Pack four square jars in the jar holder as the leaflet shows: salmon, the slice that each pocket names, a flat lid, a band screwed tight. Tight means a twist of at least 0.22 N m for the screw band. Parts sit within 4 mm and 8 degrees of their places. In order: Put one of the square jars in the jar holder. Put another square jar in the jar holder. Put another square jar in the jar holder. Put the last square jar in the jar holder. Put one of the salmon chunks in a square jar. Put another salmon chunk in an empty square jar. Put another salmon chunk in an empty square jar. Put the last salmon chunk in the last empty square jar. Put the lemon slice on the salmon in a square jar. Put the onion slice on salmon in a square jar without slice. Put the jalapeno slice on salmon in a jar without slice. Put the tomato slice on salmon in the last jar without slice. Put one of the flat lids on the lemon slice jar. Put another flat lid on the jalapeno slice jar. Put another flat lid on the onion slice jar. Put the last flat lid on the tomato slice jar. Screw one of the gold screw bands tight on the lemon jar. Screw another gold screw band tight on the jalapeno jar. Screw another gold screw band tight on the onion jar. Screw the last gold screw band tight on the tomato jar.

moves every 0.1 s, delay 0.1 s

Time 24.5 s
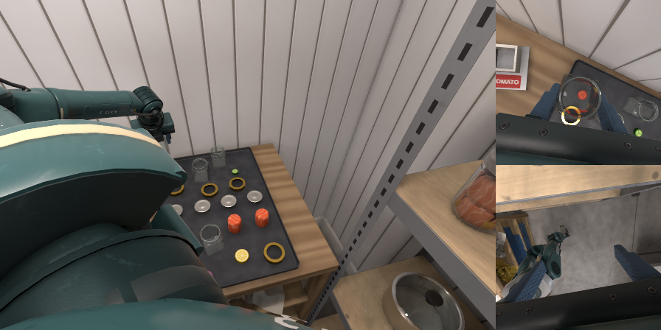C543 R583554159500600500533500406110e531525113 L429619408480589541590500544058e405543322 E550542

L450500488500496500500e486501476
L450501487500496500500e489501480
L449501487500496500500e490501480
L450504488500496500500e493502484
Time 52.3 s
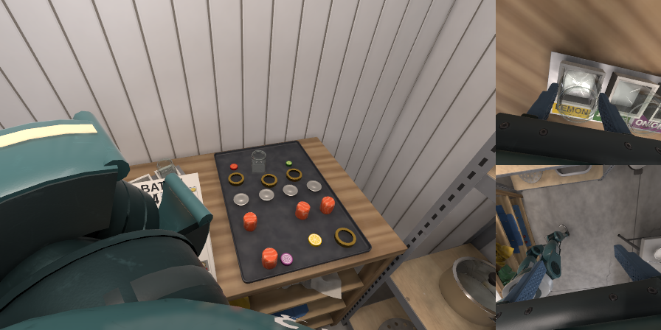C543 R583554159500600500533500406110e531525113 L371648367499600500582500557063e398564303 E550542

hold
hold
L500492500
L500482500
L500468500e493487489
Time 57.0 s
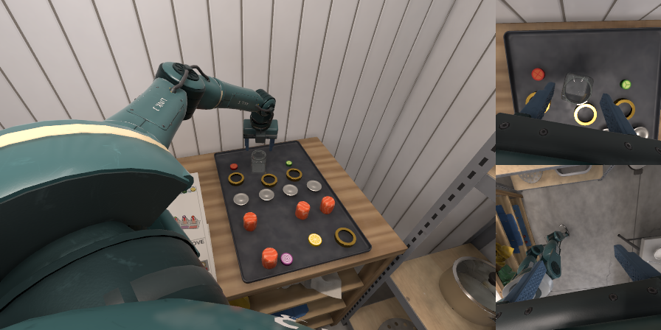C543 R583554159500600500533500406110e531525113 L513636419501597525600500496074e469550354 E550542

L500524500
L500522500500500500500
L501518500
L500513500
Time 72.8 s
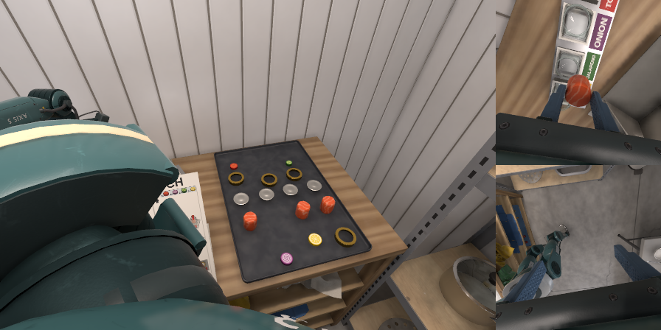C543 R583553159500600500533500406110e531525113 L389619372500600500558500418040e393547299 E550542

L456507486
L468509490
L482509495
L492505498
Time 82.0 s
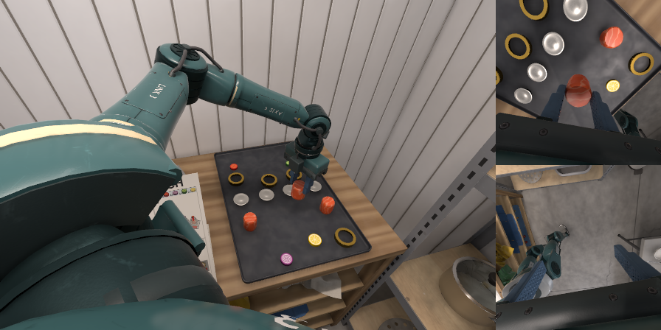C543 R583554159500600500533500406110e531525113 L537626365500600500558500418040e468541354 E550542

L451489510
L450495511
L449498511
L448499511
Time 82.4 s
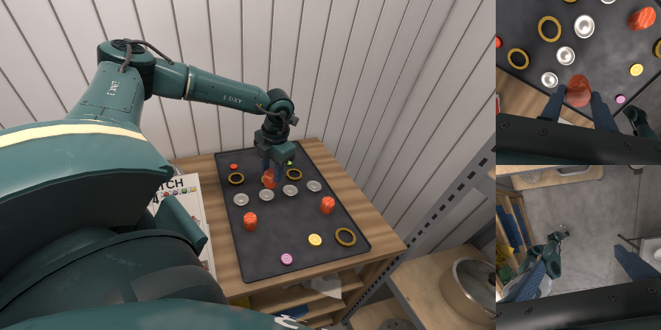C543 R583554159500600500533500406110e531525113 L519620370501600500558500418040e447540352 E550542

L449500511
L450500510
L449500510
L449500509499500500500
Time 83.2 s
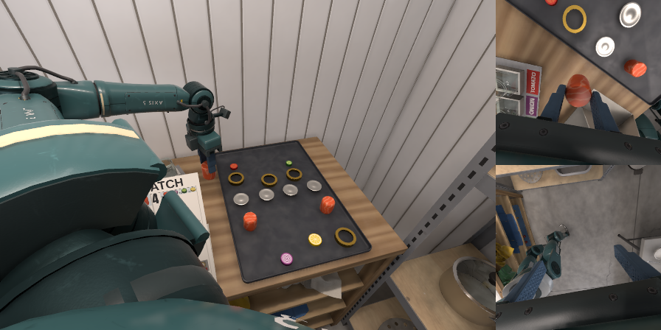C543 R583553159500600500533500406110e531525113 L470619380501600500558499418040e414546333 E550542

L448501502
L448500501e481508473
L449499500e484508475
L448500500e486505476
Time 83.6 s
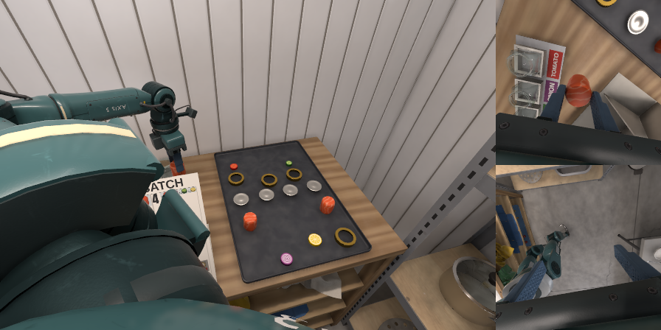C543 R583554159500600500533500406110e531525113 L447619381501600500558500418040e404549321 E550542

L447500499e488502478
L448500498e490501480
L448500498e492501483
L448501498e494502486
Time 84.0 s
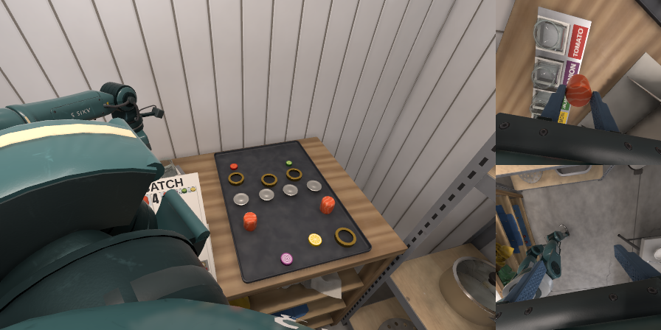C543 R583554159500600500533500406110e531525113 L424619381500600500558500418040e399551311 E550542

L449502499e496502490
L450505499e498501494
L453507498e500504499
L468508499
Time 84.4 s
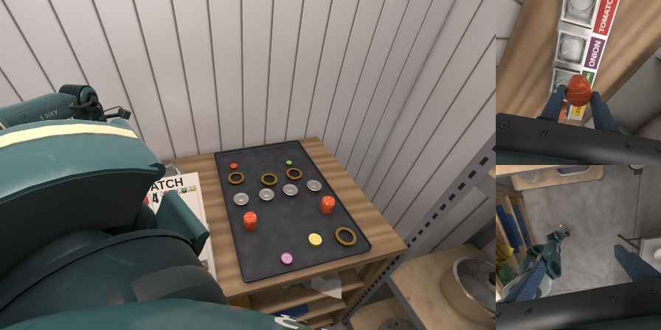C543 R583553159500600500533500406110e531525113 L400620381500600500558500418040e397551307 E550542

L482509499
L492506500
hold
hold
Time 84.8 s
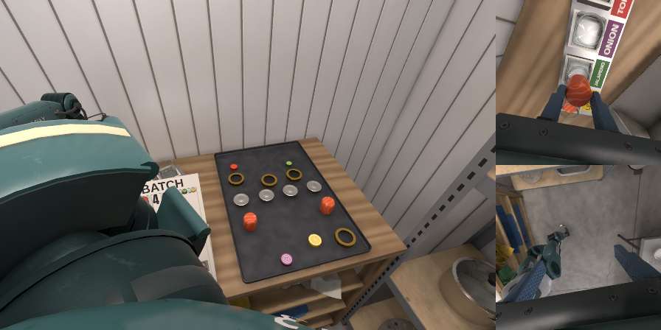C543 R583554159500600500533500406110e531525113 L390624380500600500558500418040e397553307 E550542

hold
L501506500
L501513500
L500516500
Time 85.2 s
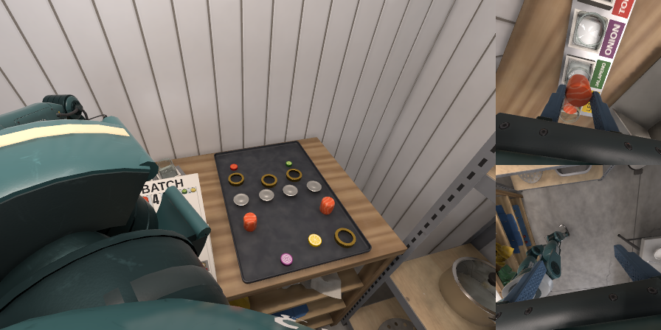C543 R583554159500600500533500406110e531525113 L390626381500600500558500418040e397554307 E550542

L500516500
L500517500
L501517500
L500515500
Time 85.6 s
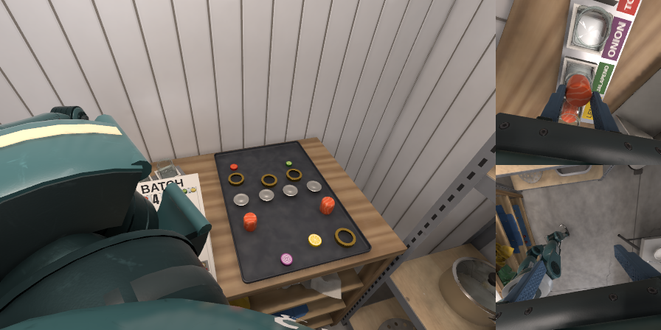C543 R583554159500600500533500406110e531525113 L390634381500600500558500418040e398556309 E550542

L500512500
L500506500
L500502500500500500521
L500500500
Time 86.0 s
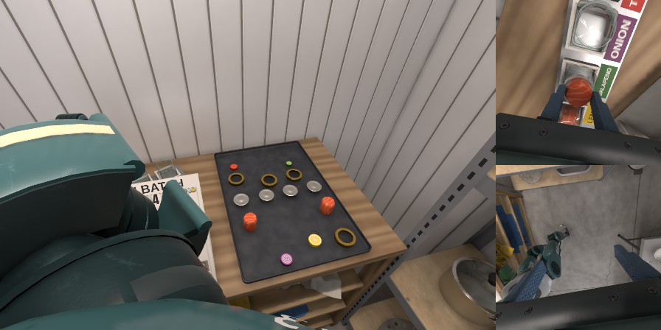C543 R583554159500600500533500406110e531525113 L390638381500600500558500418041e399557310 E550542

hold
hold
hold
hold
L501492500e498500497
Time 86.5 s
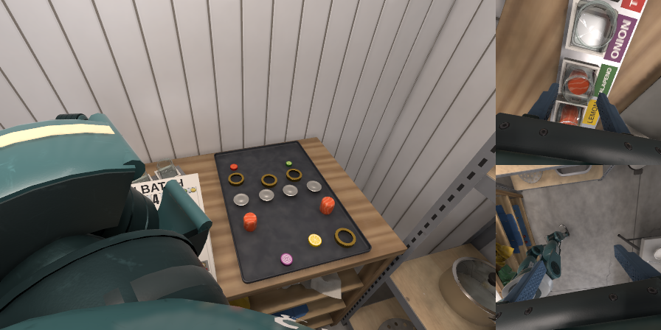C543 R583554159500600500533500406110e531525113 L390638381500600500558500418061e399557311 E550542

L504484500500499500500e496496495
L517480501500494499500e496494494
L532480503501489498496e497495495
L543488504502486498500e498496497
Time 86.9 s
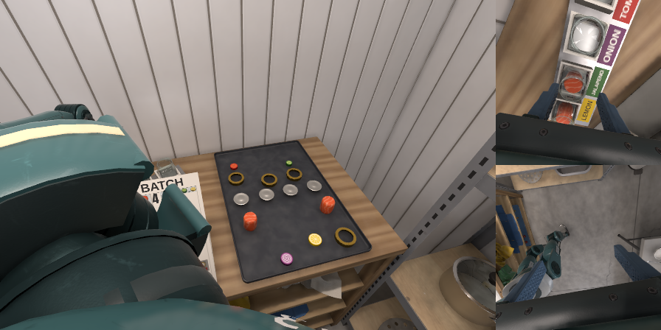C543 R583553159500600500533500406110e531525113 L396631381501600501563500422061e398555309 E550542

L550496504502484498500e500498501
L552499504502483498500e502500505
L551500504502483498500e504501509
L552500505502483498500e506501512
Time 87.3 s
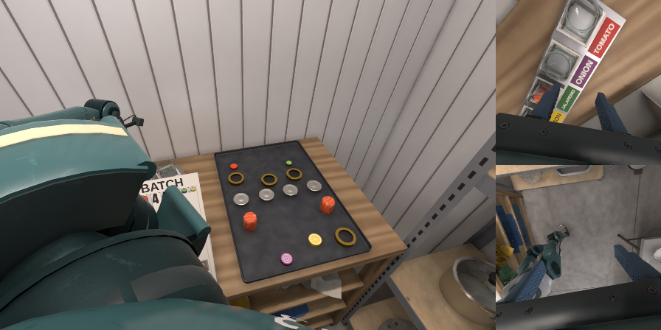C543 R583553159500600500533500406110e531525113 L418629382503600504580500440057e398554309 E550542

L552500504502483499500e507499514
L552500504503483499500e509497518
L551500504503483499500e512496522
L551500505502483499500
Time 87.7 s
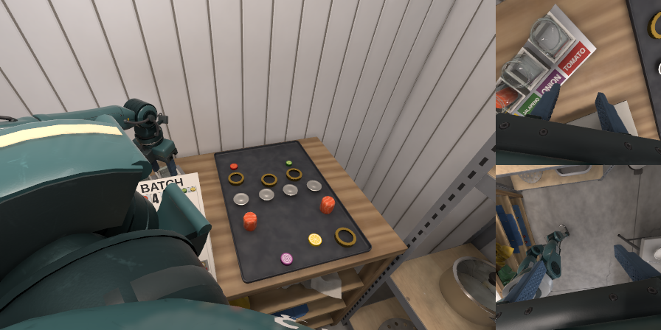C543 R583553159500600500533500406110e531525113 L441629384503600509593501462057e401554315 E550542

L552499506503483499500e518485529
L550499504503483499500e522482531
L551499503503483499500e527482534
L551500501503482499500e530487531
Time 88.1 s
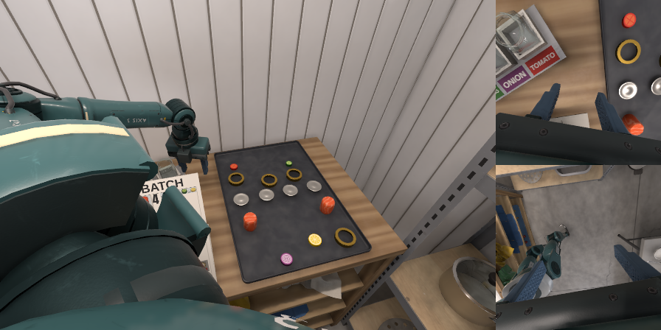C543 R583554159500600500533500406110e531525113 L461629385502599513599500484057e410548328 E550542

L552500497503481499500
L549499493504481500500
L547500486504480501500
L542499476503479501500
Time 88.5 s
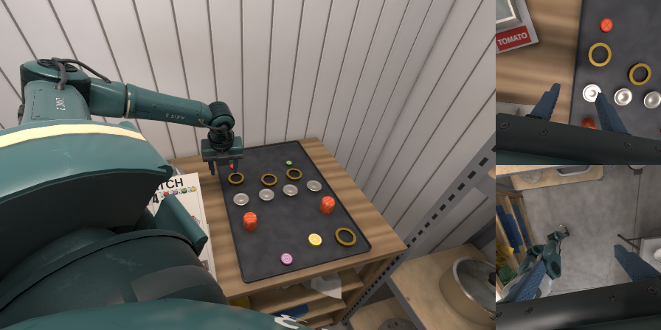C543 R583554159500600500533500406110e531525113 L484629383498598518599500512057e425543341 E550542

L535500467503479500500
L526502459504481500500
L517506455503483501500
L513515459502485501500
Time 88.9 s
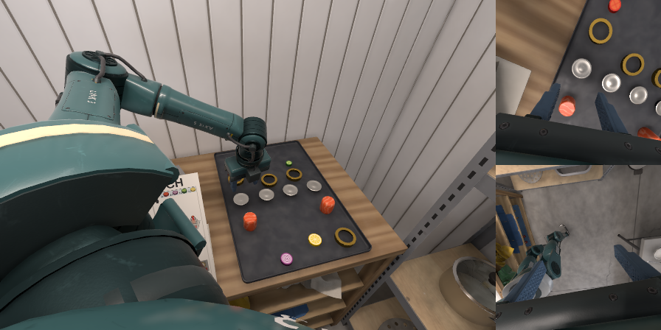C543 R583554159500600500533500406110e531525113 L499629369491597521591500542057e437543348 E550542

L510525468501488501500
L505525480501493501500
L501519492500497500500
L500510499
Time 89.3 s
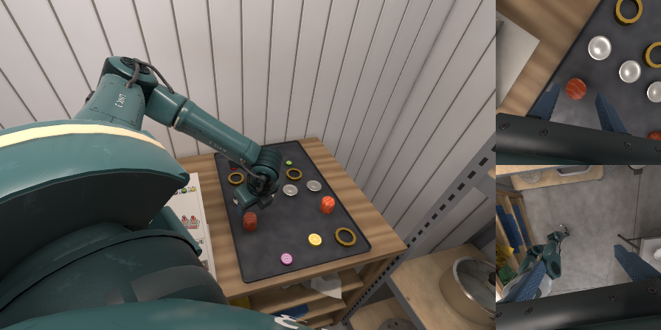C543 R583554159500600500533500406110e531525113 L504639354485596522582500557057e448546352 E550542

hold
hold
L500505500
L500511499
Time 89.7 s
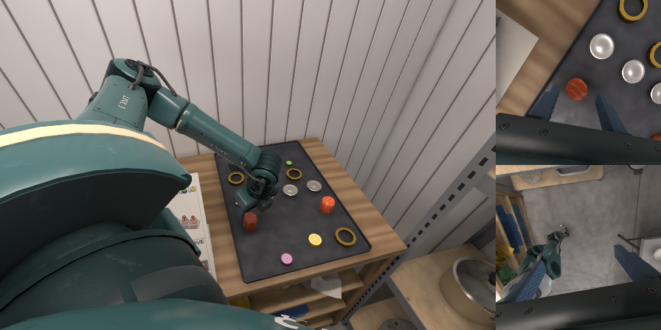C543 R583554159500600500533500406110e531525113 L504641354485597521582500558057e449547352 E550542

L500516500
L501517500500500500496
L500515500
L500510500
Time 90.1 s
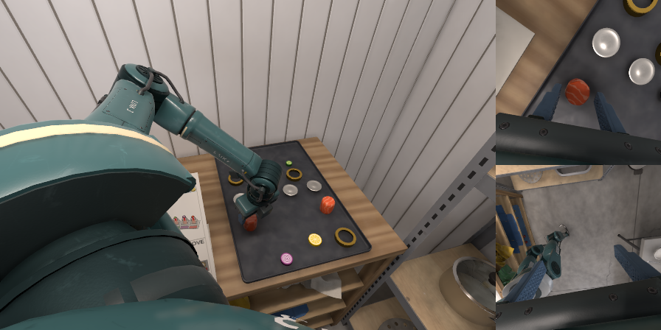C543 R583554159500600500533500406110e531525113 L504648354485597521582500558053e452549352 E550542

L499505500
hold
L500500500
L500500500500500500485
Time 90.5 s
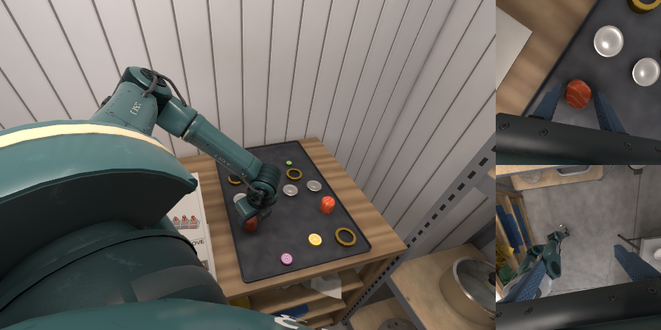C543 R583554159500600500533500406110e531525113 L504650354485597521582500558053e453551352 E550542

hold
hold
hold
L500498500
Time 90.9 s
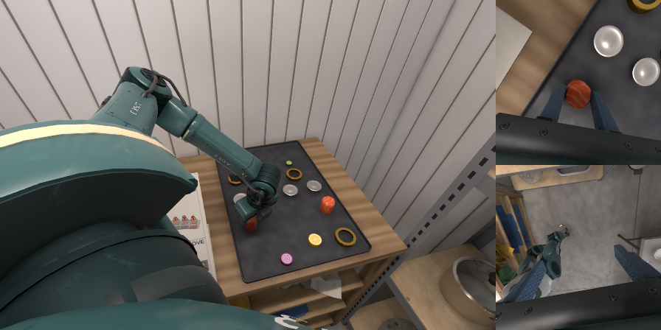C543 R583554159500600500533500406110e531525113 L504650354485597521582500558041e453551352 E550542

L500491500500500500497
L501484500
L501481500
L500482500
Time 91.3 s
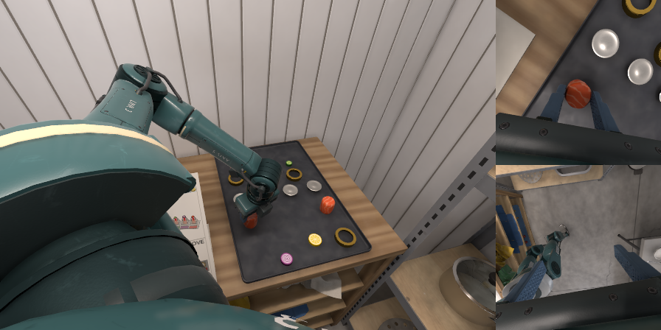C543 R583554159500600500533500406110e531525113 L504646354485597521582500558041e451549352 E550542

L500489500
L500496500
hold
hold
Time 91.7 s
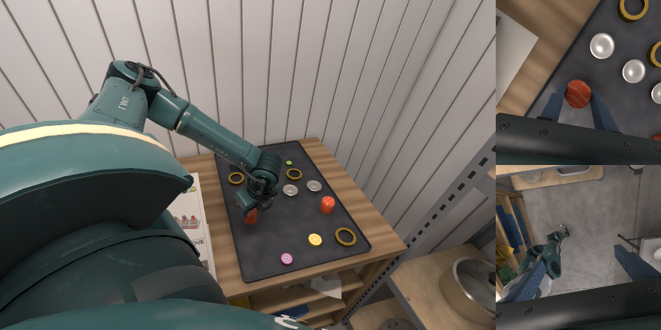C543 R583554159500600500533500406110e531525113 L504641354485597521582500558041e449548352 E550542

L500492500
L499482501
L496470507
L491461514
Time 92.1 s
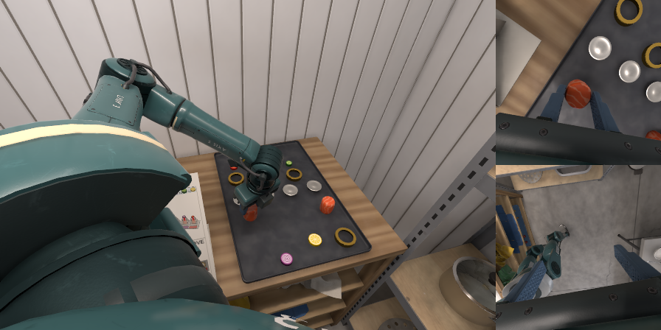C543 R583554159500600500533500406110e531525113 L503635355485597521582500558041e447546351 E550542

L484463524
L479472533
L475482540
L473491543
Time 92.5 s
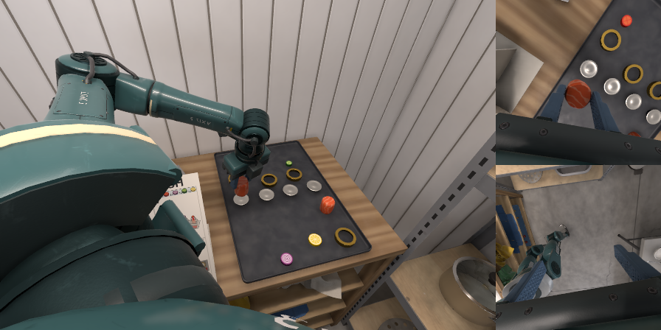C543 R583554159500600500533500406110e531525113 L497622365485597521582500558041e435543347 E550542

L471496543
L468499542
L464500538
L461500535
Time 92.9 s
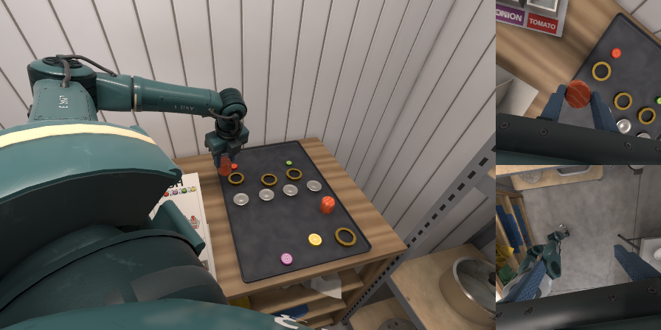C543 R583554159500600500533500406110e531525113 L483619386485597521582500558041e427543343 E550542

L458500530
L455500525
L452499521
L451499517e484503485
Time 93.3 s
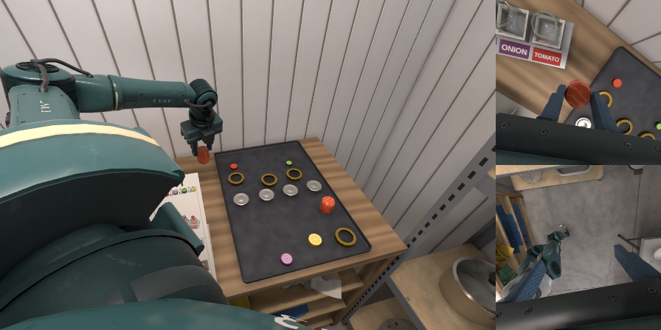C543 R583554159500600500533500406110e531525113 L466619398485597521582500558041e421543338 E550542

L449501513e484504485
L449502511500500500500e486504485
L451504509e488503488
L455506509e492503491
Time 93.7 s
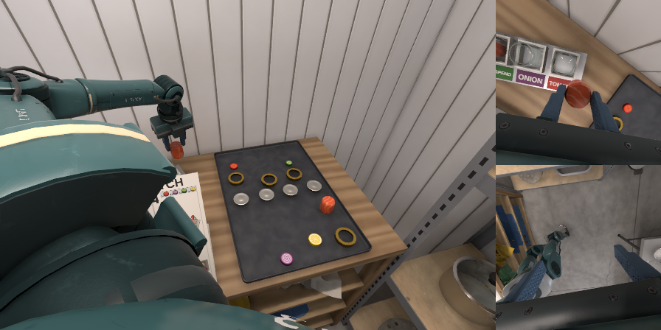C543 R583553159500600500533500406110e531525113 L441620406485597521582500558041e413545332 E550542

L467508506
L483509503
L493506502
hold
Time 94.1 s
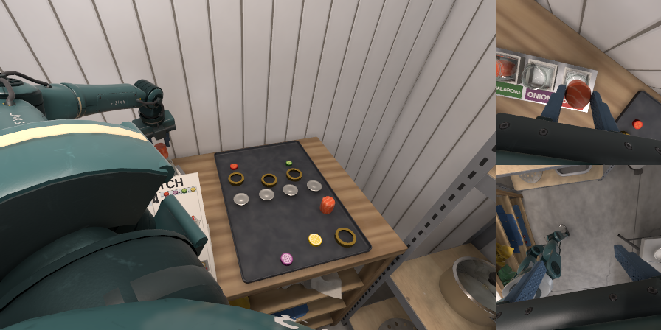C543 R583554159500600500533500406110e531525113 L429623408485597521582500558041e411545330 E550542

L500500500
hold
L500501500
L501506499
L501512499
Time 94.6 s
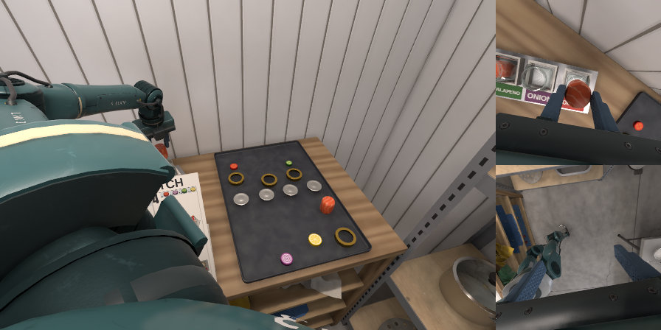C543 R583553159500600500533500406110e531525113 L428624408485597521582500558041e411545330 E550542

L500515500
L500517500
L500517500
L500516500
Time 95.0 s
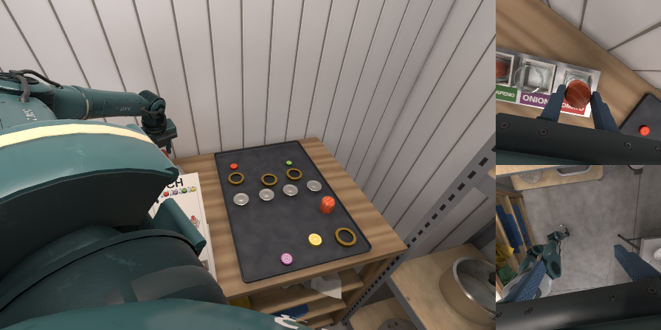C543 R583553159500600500533500406110e531525113 L429631408485597521582500558041e414545332 E550542

L500514499
L500512500
L500507500
L500502500500500500521
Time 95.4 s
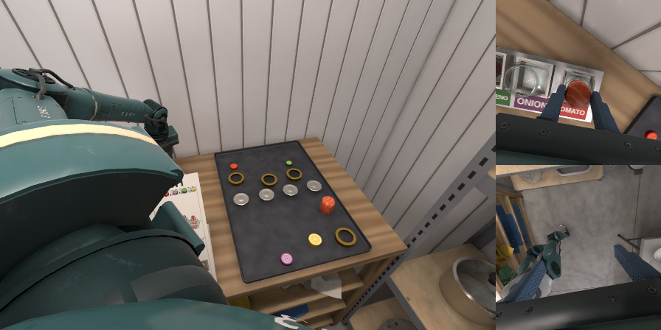C543 R583553159500600500533500406110e531525113 L429637408485597521582500558041e417545335 E550542

hold
hold
hold
hold
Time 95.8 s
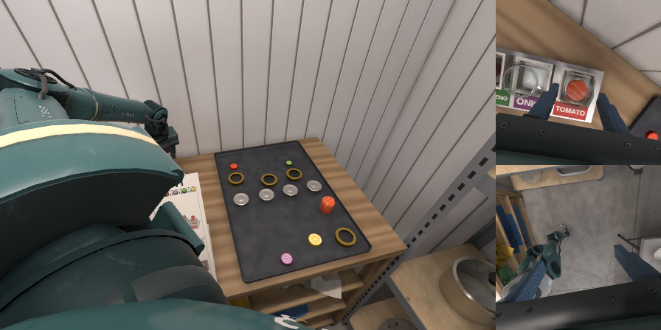C543 R583554159500600500533500406110e531525113 L429638408485597521582500558061e417545335 E550542

hold
L501492499
L505483498
L519481495499500499500
L535483491498500499495
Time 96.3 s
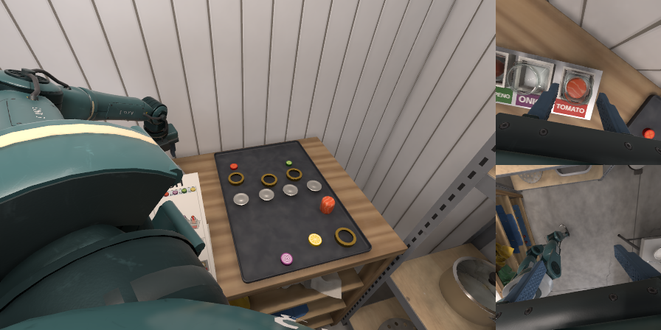C543 R583553159500600500533500406110e531525113 L430634408485597521582500558062e415545334 E550542

L547489488498500499500
L552496487498500498500
L553500486497500498500
L553501486
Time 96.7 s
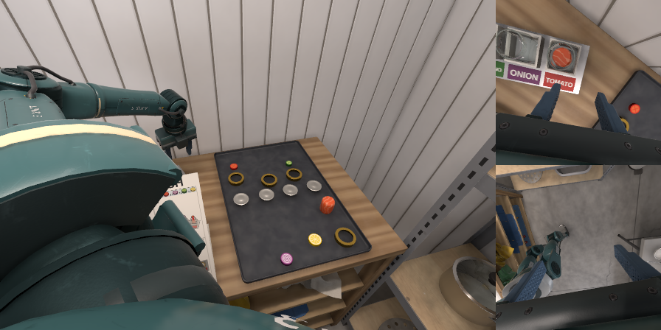C543 R583554159500600500533500406110e531525113 L448629402487597519582500558057e417544335 E550542

L553501486498500499500
L553500486497500498500
L553500486497500498500
L552501486498500498500
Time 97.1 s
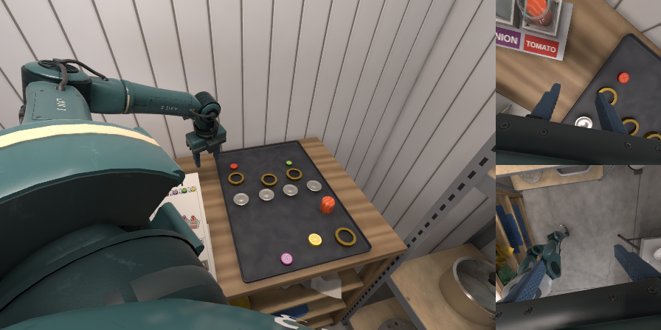C543 R583554159500600500533500406110e531525113 L472629396489598515582500558057e426544342 E550542

L553500486498500498500
L553499486497500498500e534498516
L553500486497500498500e536497514
L553500487498500498500e537498512
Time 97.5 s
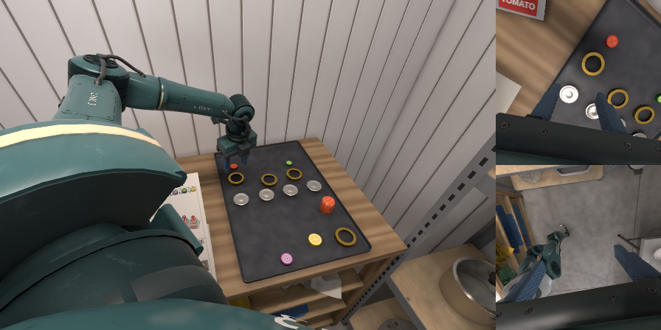C543 R583554159500600500533500406110e531525113 L495629389492599511582500558057e440544349 E550542

L552501486498500498500
L553500486498500498500
L552500486498500498500
L552500487498500498500
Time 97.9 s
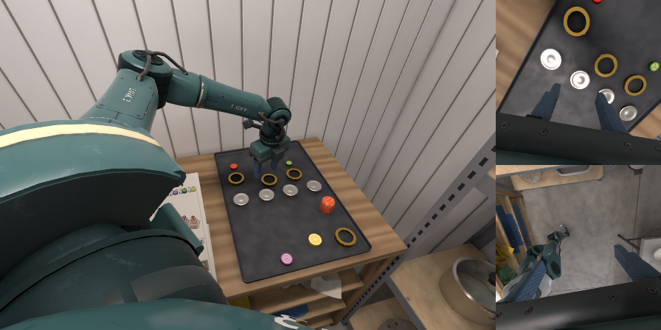C543 R583554159500600500533500406110e531525113 L519629382494600508581500558057e458544354 E550542

L553500486498500498500
L553501486497500498500
L553504486498500498500
L551508487498500498500
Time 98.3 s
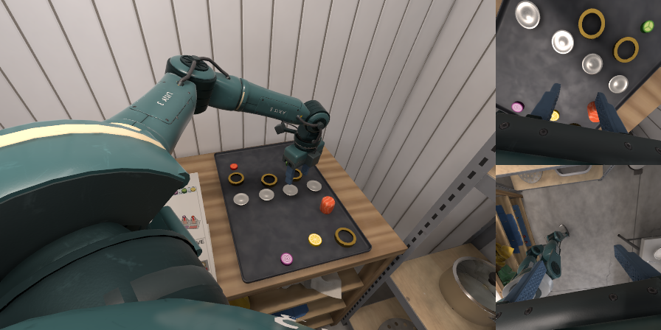C543 R583554159500600500533500406110e531525113 L540629376496600504581500558057e477547354 E550542

L548514487498501498500
L542520489499501498500
L527522493499500498500
L512518497
